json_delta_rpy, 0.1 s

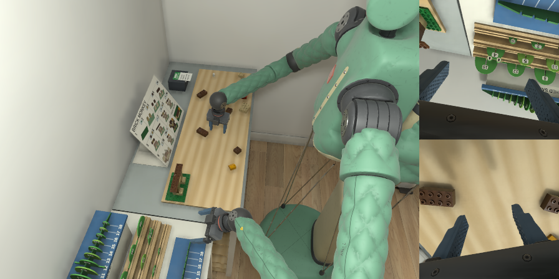R 584 -202 867, 0 0 -100, -100 8 0, 64. L 534 392 951, 77 0 -64, 0 100 0, 110. Base. Camera 358 891 2112, 16 -62 -77, -97 -23 -1

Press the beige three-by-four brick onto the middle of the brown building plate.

{"right": {"position": {"x": -8.4, "y": -22.8, "z": -2.7}, "rotation": {"roll": 0.0, "pitch": 0.0, "yaw": -0.6}}}
